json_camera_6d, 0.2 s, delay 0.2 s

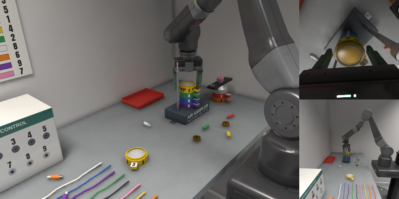R 159 -55 1084, 5 92 40, 100 -5 0, 87. Base. Camera 1323, -5 -91 -40
{"arm": {"position": [0.159, -0.055, 1.084], "rotation": [-0.019, -0.395, 0.918, 0.999, -0.051, -0.001], "gripper": 0.087}, "base": [0.000, 0.000, 0.000]}

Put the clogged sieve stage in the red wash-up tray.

{"arm": {"position": [0.159, -0.056, 1.084], "rotation": [-0.019, -0.402, 0.916, 0.999, -0.050, -0.001], "gripper": 0.032}, "base": [0.000, 0.000, 0.000]}
